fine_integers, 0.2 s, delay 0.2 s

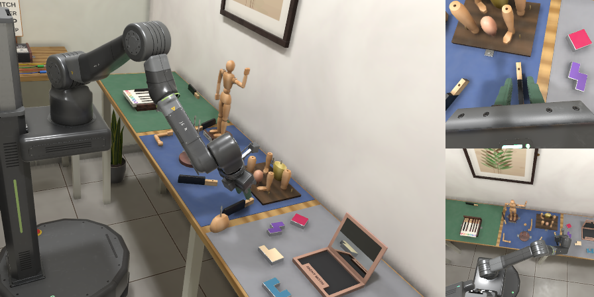R 454 -573 64, 51 13 -85, 25 -97 0, 28. Base. Camera -211 -1418 799, 48 73 -48, 86 -49 13
45441,-57257,6386,-29309,-3706,-8395,2799,0,0,0

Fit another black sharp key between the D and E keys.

45402,-57085,5813,-29306,-3706,-8397,2799,5,-15,0
